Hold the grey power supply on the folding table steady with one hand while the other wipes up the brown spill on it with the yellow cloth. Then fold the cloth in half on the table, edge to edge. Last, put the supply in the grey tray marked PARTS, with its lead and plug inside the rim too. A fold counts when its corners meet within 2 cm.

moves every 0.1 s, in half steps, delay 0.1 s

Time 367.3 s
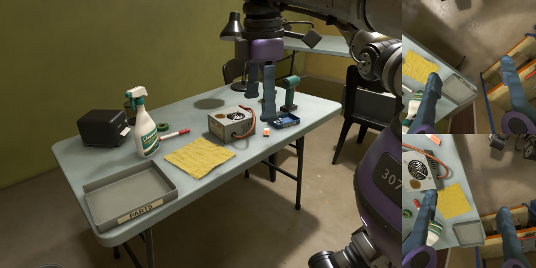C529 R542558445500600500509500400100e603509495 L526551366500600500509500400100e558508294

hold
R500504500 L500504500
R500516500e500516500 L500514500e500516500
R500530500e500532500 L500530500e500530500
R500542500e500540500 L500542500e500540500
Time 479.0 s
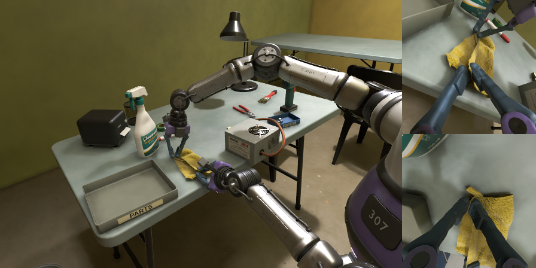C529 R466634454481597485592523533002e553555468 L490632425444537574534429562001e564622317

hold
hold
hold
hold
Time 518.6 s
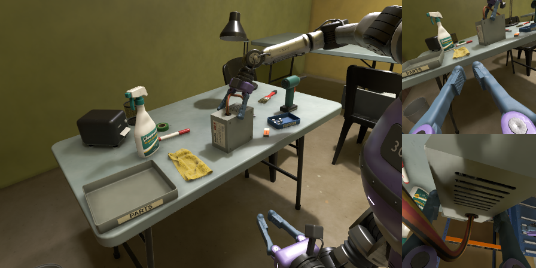C529 R521604475456582463565500424090e623543505 L530619362465497594594500535013e598593252

R500480500e500488502
R500480500e504490502
R500482500498500500460e500496500
R498482498498500502490e500496500
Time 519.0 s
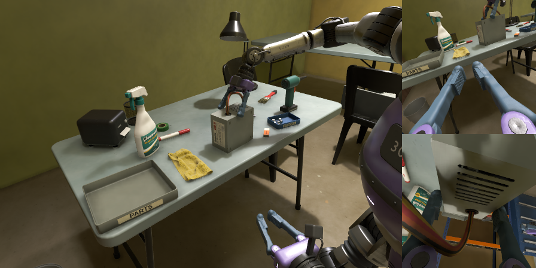C529 R521602475457582463565500424086e623542505 L530619362465497594594500535013e597593252

R500488498498500502490
R502488500498500500490
hold
hold
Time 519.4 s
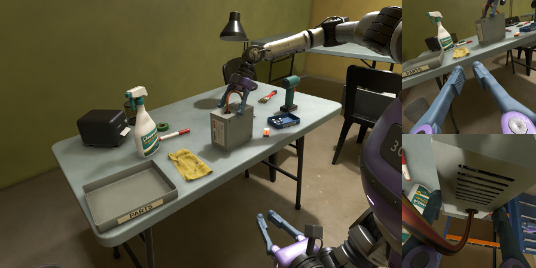C529 R521600475456582462565500424085e623541505 L530619362465497594594500535013e597593252

hold
hold
R500480498
R497464494e498486502
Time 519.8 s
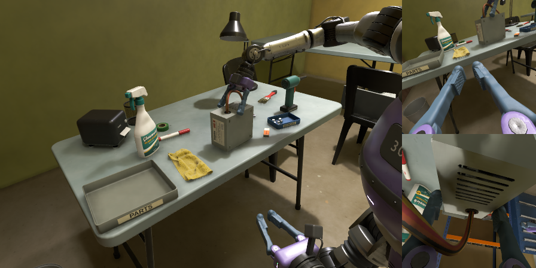C529 R521600475456582462565500424085e624541505 L530619362465497594594500535013e597593252

R495452490e496484502
R495448488e496496500
R493444491e492502499
R493444491
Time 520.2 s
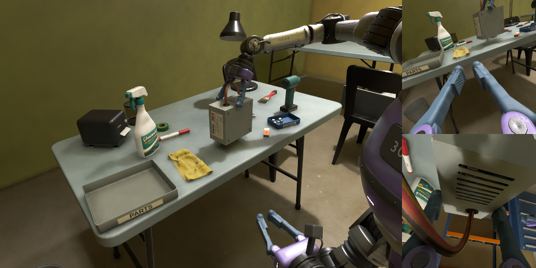C529 R519590473457582462565499424085e623539506 L530619362465497594594500535013e597593252

R495450492
R495460492
R498474496
hold
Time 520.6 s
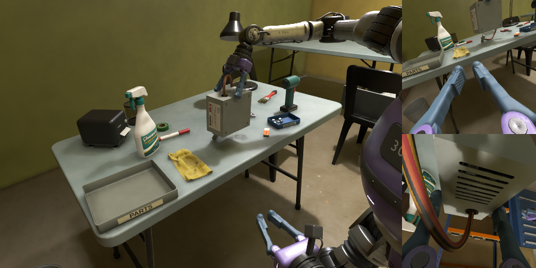C529 R518582472456581462565499424085e622538506 L530619362465497594594500535013e598593252

hold
hold
R500478496
R495460492
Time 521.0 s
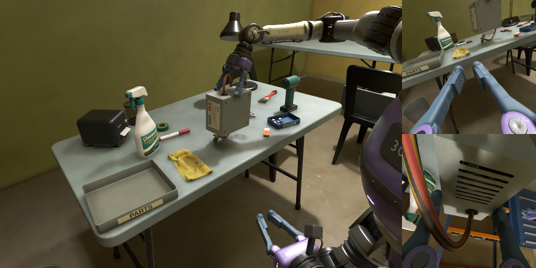C529 R518581472456581462565499424085e621538506 L530619362465497594594500535013e598593252

R491442487
R488432485
R484424483
R480420480502502502500
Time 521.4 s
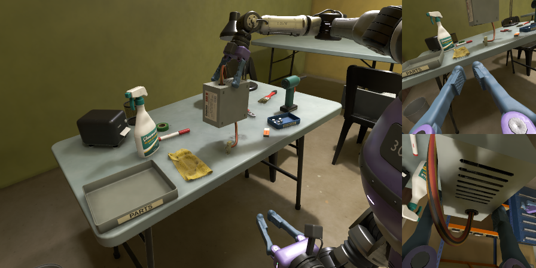C529 R516572469457582462565499424085e618536506 L530619362465497594594500535013e598593252

R471426469
R458434460500502502500
R445452449500504500500
R436466440
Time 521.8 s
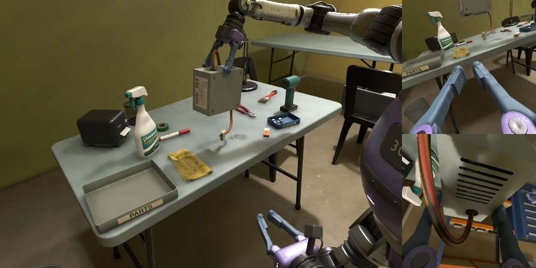C529 R507556461456582463564499423085e608530505 L530619362465497594594500535013e598593252

R429476437500502502500
R427480435500504502500e425448471
R427482437
R427480437500504502500
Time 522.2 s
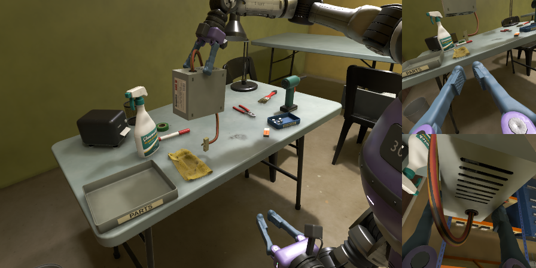C529 R491553447456582464562499422085e591519501 L530619362465497594594500535013e598593252

R429486437
R428486439500504502500
R424490441
R424494441500504502500e427474435
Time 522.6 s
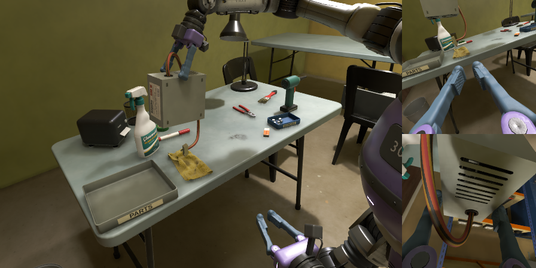C529 R477551435455582465560499420085e573511490 L530619362465497594594500535013e597593252

R424496443500504502500e431480431
R422496444500506502500e432488424
R422496444
R422496446500504502500
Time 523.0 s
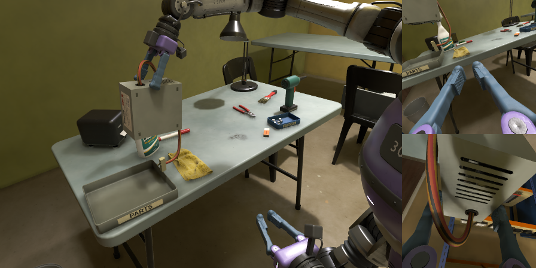C529 R457552420454582466558499418085e557508475 L530619362465497594594500535013e598593252

R422496448502506502500
R424496447
R431494453500504504500
R442494462500504504500
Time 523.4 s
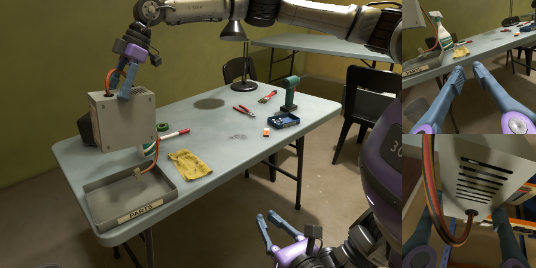C529 R440554407453582467556499417085e544511453 L530619362465497594594500535013e598593252

R455492474500504502500
R468492481
R483492492
R496492498502502502500
